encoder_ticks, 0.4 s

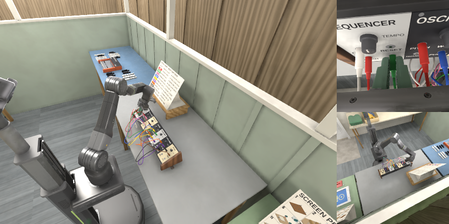R joints -43 54 59 18 87 -142, 461 380 84, -45 0 -89, 0 -100 0, 10. Torso joints 460. Base. Camera 164 -660 1012, 37 66 -65, 88 -47 2
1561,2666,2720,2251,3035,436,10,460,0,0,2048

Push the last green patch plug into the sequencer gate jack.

1561,2663,2717,2248,3039,439,25,461,0,0,2048
